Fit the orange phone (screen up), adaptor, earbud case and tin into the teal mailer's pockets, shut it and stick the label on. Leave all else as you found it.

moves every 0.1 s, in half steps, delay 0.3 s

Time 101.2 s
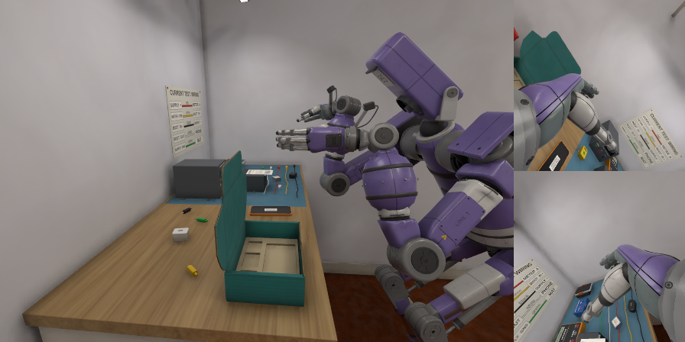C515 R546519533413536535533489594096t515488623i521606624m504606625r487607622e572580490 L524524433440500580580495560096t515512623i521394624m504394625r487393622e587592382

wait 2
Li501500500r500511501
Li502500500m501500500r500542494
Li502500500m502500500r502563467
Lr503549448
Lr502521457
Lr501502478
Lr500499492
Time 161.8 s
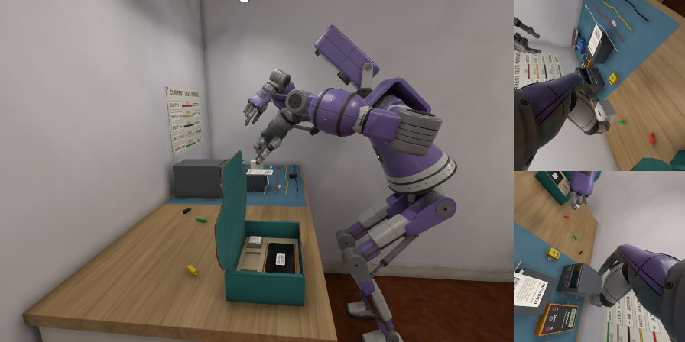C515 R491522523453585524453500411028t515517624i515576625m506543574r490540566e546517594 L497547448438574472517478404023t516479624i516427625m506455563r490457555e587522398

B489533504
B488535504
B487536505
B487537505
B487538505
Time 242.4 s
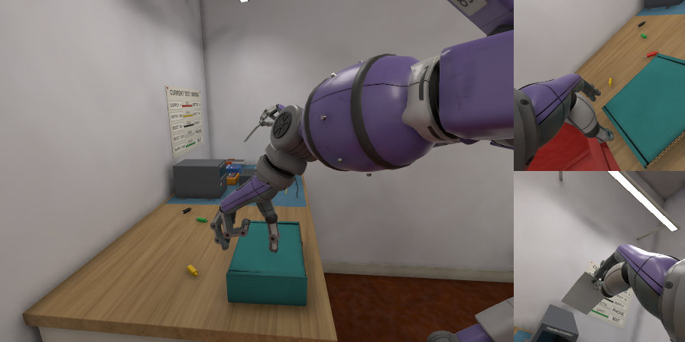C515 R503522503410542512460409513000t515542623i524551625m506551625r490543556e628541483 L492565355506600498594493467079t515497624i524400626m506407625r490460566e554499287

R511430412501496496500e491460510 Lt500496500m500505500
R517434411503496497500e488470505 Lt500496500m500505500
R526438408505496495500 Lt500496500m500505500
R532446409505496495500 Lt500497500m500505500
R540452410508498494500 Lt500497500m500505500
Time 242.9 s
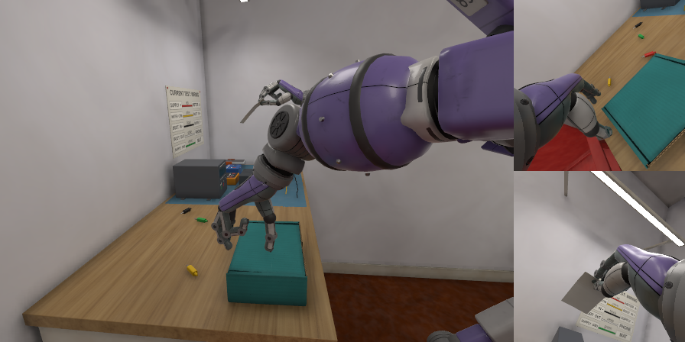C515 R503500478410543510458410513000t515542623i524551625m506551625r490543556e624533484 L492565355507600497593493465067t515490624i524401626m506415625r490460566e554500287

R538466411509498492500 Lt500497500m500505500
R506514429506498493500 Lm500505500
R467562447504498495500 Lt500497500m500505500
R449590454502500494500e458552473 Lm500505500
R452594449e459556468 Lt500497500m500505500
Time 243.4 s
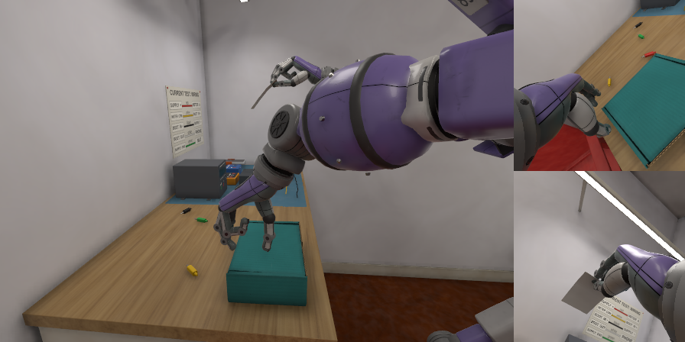C515 R512488454412547511454412506000t515542623i524551625m506551625r490543556e619528484 L492565355507600497593493465058t515485624i524401626m506423625r490460566e554500287

R462588443501500496500e462556464 Lm500505500
R466588436e464560459 Lt500497500m500505500
R472586432501500496500e467560455 Lm500505500
R479584428e472560451 L500500500t500497500m500505500
R486580423502498499500 Lt500497500m500505500
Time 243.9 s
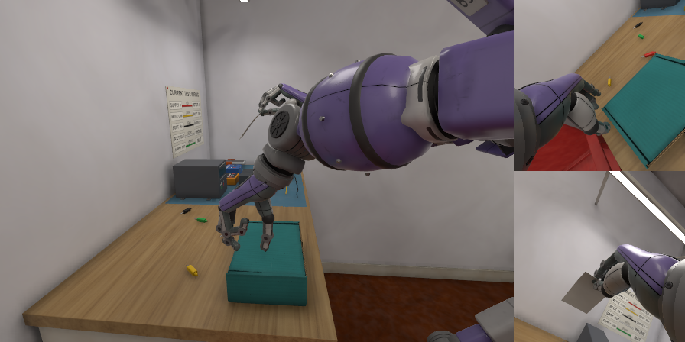C515 R501511440414550512450414505000t515542623i524551625m506551625r490543556e608541477 L492565355507600497593493465050t515481624i524401626m506431625r490460566e554500287

R491580416 Lm500505500
R497570416 Lt500497500m500505500
R503568407499498502500e486558438 Lt500497500m500505500
R512560406e491552437 Lt500497500
R517554405499498504500e494550434 Lt500497500
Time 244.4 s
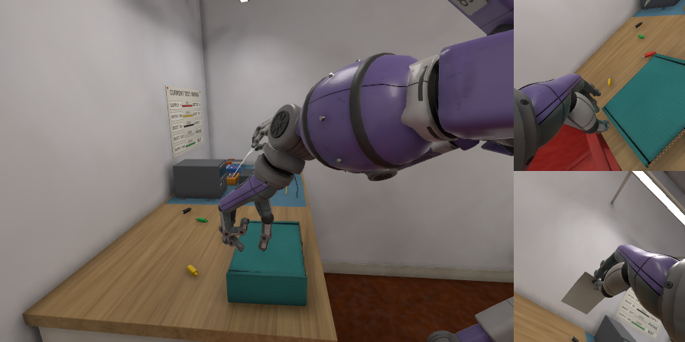C515 R497533419415552512448414503000t515542623i524551625m506551625r490543556e601557463 L492565355507600497593493465042t515477624i524401626m506439625r490460566e554499287

R524544401t503532481i494479487e497548431 Lt500497500
R528538400496498505500e499544429 Lt500497500
R529524413e502534436 Lt500496500
R527518429496500505500e503526447
R518508459499500504500e502514470 Lt499497500
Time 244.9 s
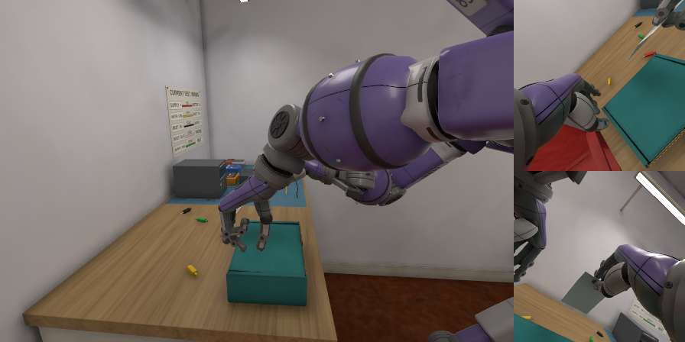C515 R501547393414549510451413503000t515542623i523551624m506551625r490543556e599572445 L492565355507600497593493465036t516473624i524401626m506444625r490460566e554500287

R506504487 Lt499497500
Lt500497500
Lt500496500
hold
Lt500497500
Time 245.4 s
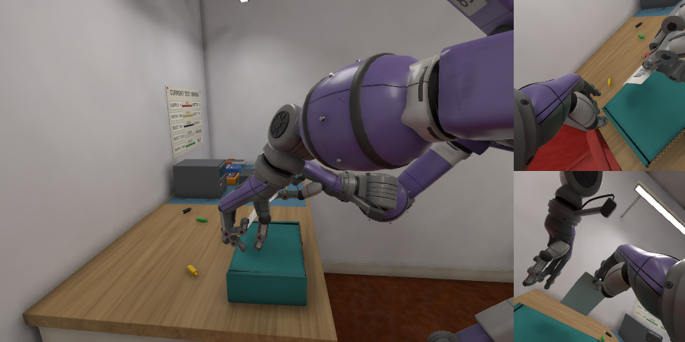C515 R506550381412547509454411505000t515542623i523551624m505551625r490543556e600577434 L492565355507600497593493465031t515468625i524401626m506444625r490460566e554500287

Lt500498499i500497499m500502499
Lt501492497i500501500m500505498r500500498
Lt500499500i500500499m501500500r500500499
Li500499499m500498501r500500501
Li500496498r500500501
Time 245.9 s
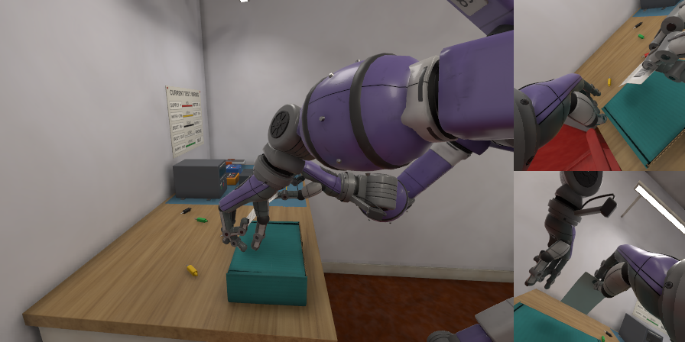C515 R506551381412547509454412505000t515542623i523551624m505551625r490543556e600577435 L492565355507600497593493465025t515463624i523401626m506445625r490460566e554500287

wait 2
Li501496498
Lt500496499i501494499m500503499r500500499
Lt500501500i501491498m501500500r500500499
Lt500501500i500497498m500499500r500500501
Li500501499r500500501
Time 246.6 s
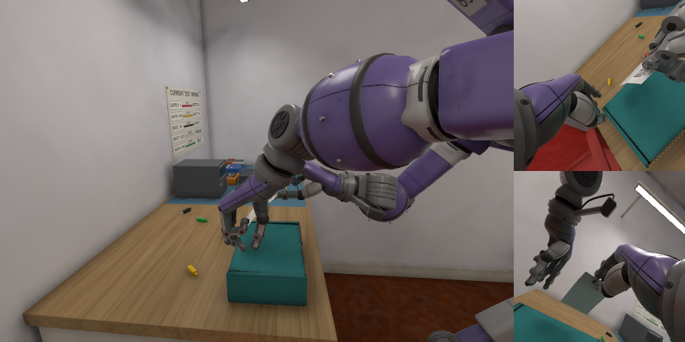C515 R506551381412547509454412505000t515542623i523551624m505551625r490543556e600577435 L492565355507600497593493465023t515463624i523405627m506444625r490460566e554500287

Li500501499
hold
Li500497498
Lt500503500i500496498
hold
Lt501496499i500494499m500503499r500500499
Rt503532482i495478488m499479486 Lt501486496i500499500m500506497r500500497
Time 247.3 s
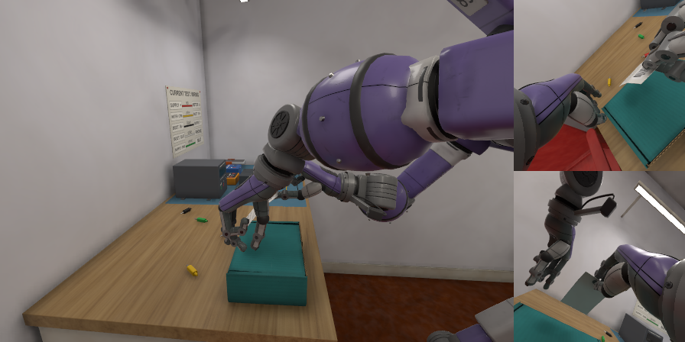C515 R506551381412547509454412505000t515542623i523551624m505551625r490543556e600577435 L492565355507600497593493465024t515463624i523405627m506444625r490460566e554500287

Lt502480492i500505501m499509495
Lr500500497
Lt500495498i500502501m500503499r500500497
Lt498508504i500494499m501498502r500500497
Lt498513505i500491498m501495503r500500497
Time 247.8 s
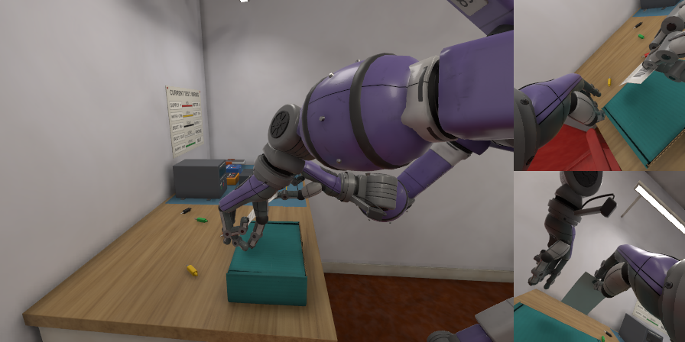C515 R506551381412547509454412505000t515542623i523551624m506551625r490543556e600577435 L492565355507600497593493465013t516454621i523404627m506448623r490460564e554500287

Li500493498m500496502r500499497
Lt498507502r500499499
Lt500494498i500504501m500503498r500499500
Lt501485494i500508502m500507496r500499500
Lt501485494i500509502m500507497r500499498
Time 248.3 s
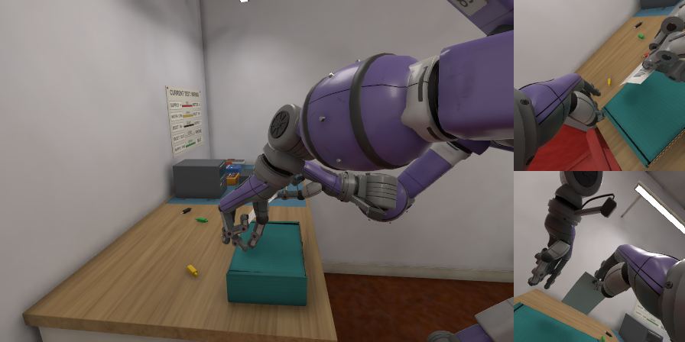C515 R506551381412547509454412505000t515542623i523551624m506551625r490543556e600577435 L492565355507600497593493465018t517456622i523401626m506447624r490460560e554500287

hold
Lt499501501i500497500m499501500r500499498
Lt497513505i501492497m500495502r500502509
Li501494498
Li500496498
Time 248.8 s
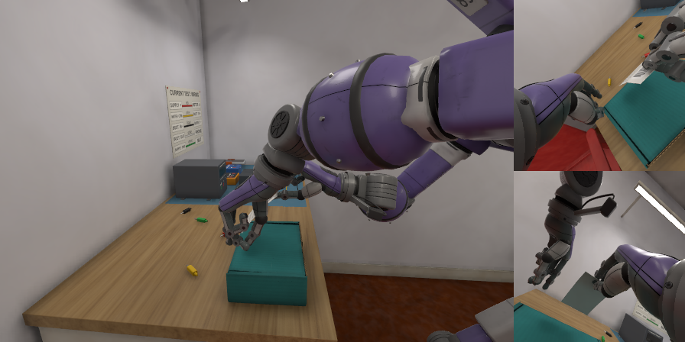C515 R506551381412547509454412505000t515542623i523551624m506551625r490543556e600577435 L492565355507600497593493465006t518449619i523408628m506449623r490458557e554500287

Li500496498
Li500496498
Li500496498
Lt500498499i500493498m500501500
Lt501490496i500497499m499505498r500500497
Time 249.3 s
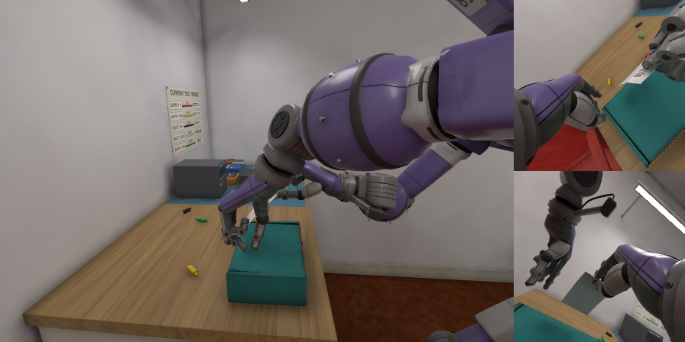C515 R506551381412547509454412505000t515542623i523551624m506551625r490543556e600577435 L492565355507600497593493465023t515462624i523405627m506445625r490460566e554500287

Lt502483493i500502501m499508496
Lt502484493i500504501m499508496r500500497
Lt501489495m500506497r500500497
Lt499502501i500497499m501500500r500500497
Lt497513506i501491498m501495503r500500497
Lt497513505m500495502r500499497
hold
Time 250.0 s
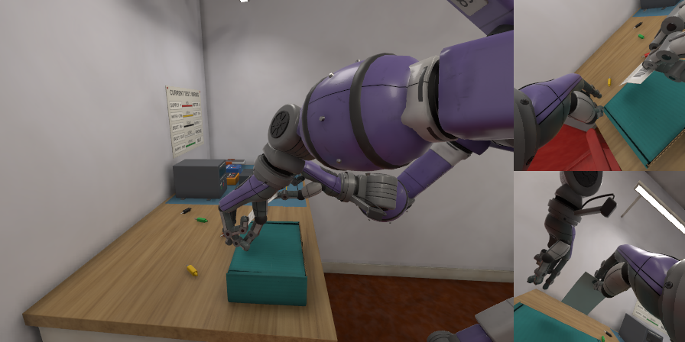C515 R506551381412547509454412505000t515542623i523551624m506551625r490543556e600577435 L492565355507600497593493465002t518446618i523407628m505451622r490460562e554500287

Lt498508503i500496499m500496502r500500507
Li500501499
R502514499
R505536497 Li500503500m500499500
R507550496 Li500504500
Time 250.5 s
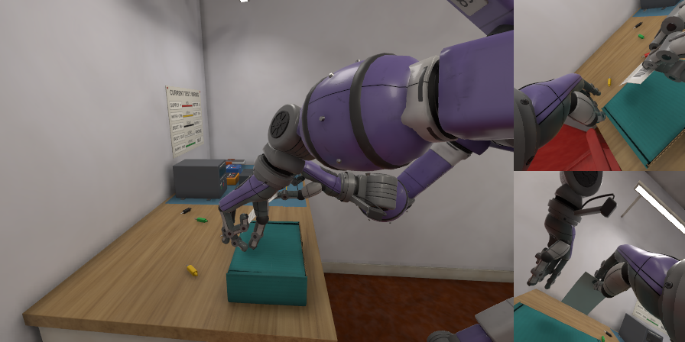C515 R506551381412547509454412505000t515542623i523551624m506551625r490543556e600577435 L492565355507600497593493465023t515460624i524399626m506446625r490459560e554500287

R509554496 Li500505500
R513548498e522512502 L503504520
R520540497e522510504 L505512547i500504500
R523536498e524510503 L507518571500502500500i500504500
R523536498e525510501 L509520579i500504500
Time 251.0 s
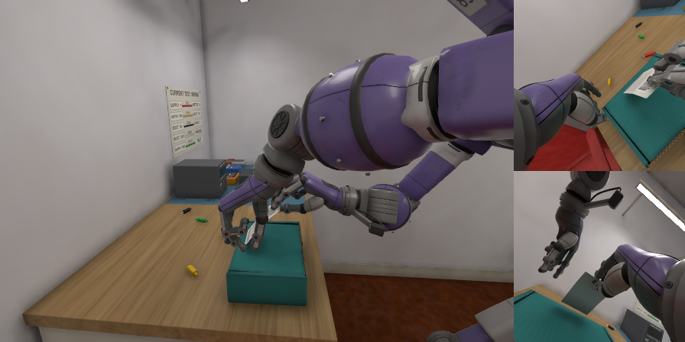C515 R507560380412547509454412504000t515542623i523551624m506551625r490543556e604580434 L492565355507600497593493465023t515463625i524405626m506444625r490459566e554500287

R519536499e522508502 L510522576i500504500
R517538499e518508501 L509524565i500504500
R511526499e513506499 L505528549i500504500
R504512499499500498500e505502497 L504532538i500504500
Re501500498 L503532526i500505500
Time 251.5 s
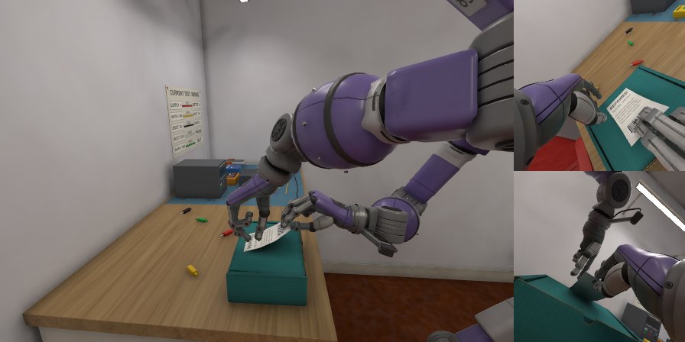C515 R513570380412547509454412505000t515542623i523551624m506551625r490543556e611583435 L494569372507600497593492464020t515463625i524411625m506444625r490459566e550502301

Rt502530485i495479488m499480487 L501528511i500505500
Rt501515494i498489495m500490494 L499524502i500505500
R498496499t500500499i500501500m500500501 L501522498i500505500
R496496499t500499500m500501500 L503526497i500505500
R496496499i500502500m499502500 L505530497
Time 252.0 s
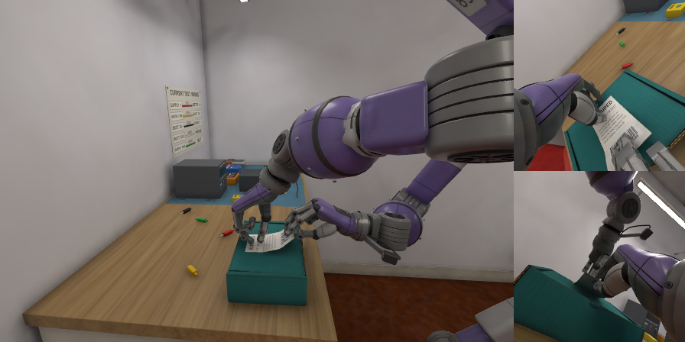C515 R514573380412548509453412505000t514542623i523551624m506551625r490543556e613584435 L495577381507600497593493464017t515463625i523419625m506444625r490459566e548506309

R496496501t500499500i500502500m500502499 Li501504501
R496496501t500498500i500503500m500503500 L507530496i501504501
R498498499t500489500i500509500m499511500r500498504
R504500499t501487501i500509501m500510500r500499505 Li500504500
R508500500t501488501i500507501r500499505
